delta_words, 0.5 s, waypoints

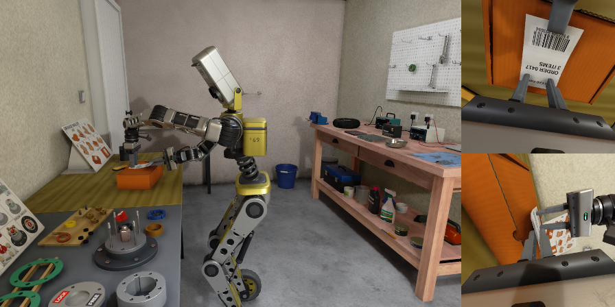R -403 419 1476, -98 21 2, -21 -98 1, 8. L -500 426 1481, -1 100 0, -3 0 -100, 35. Base. Camera 514, 0 24 97, 100 1 0

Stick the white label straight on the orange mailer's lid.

R right 22 near 1 tipaway 1 open 1 L down 6 tipright 1 open 1 B500500500
